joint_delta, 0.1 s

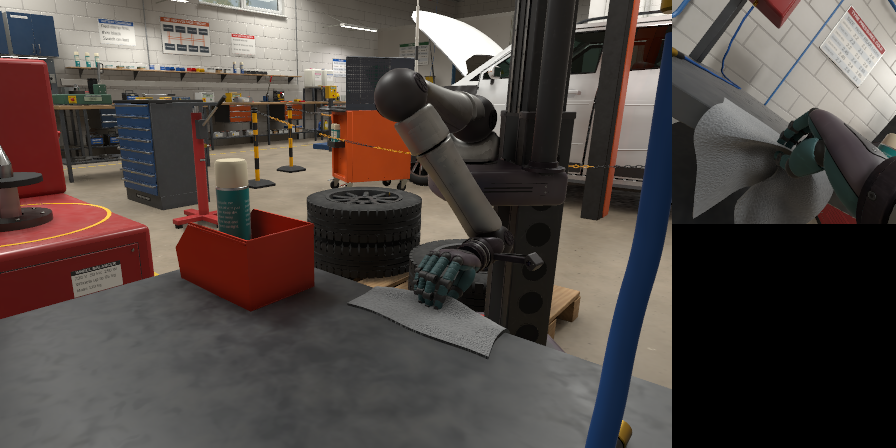R joints -50 81 31 117 12 -106 -26, 236 451 4, 52 52 -68, 48 49 73, 5, tips 15 38 123, 21 58 125, 4 58 125, -13 55 122, -28 56 109. Torso joints 482. Camera 430 1182 346, -3 -97 -26, -100 3 0

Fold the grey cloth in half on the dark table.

R501502498495499504501495t501508498i500496498m500498499r500499500l500500500
